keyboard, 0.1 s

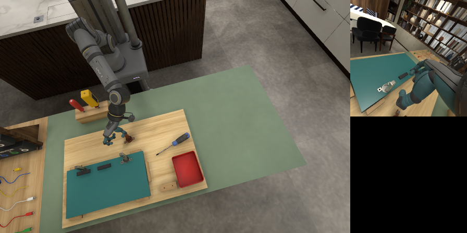R -321 736 233, 12 95 -31, -79 -10 -60, 29, tips 13 10 92, 14 66 92, 5 37 62. Base. Camera 1774, -7 90 42, 100 8 0

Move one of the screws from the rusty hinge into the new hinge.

> d3 f8 w8 i3 q6 j3 x13 thumb 0 3 0
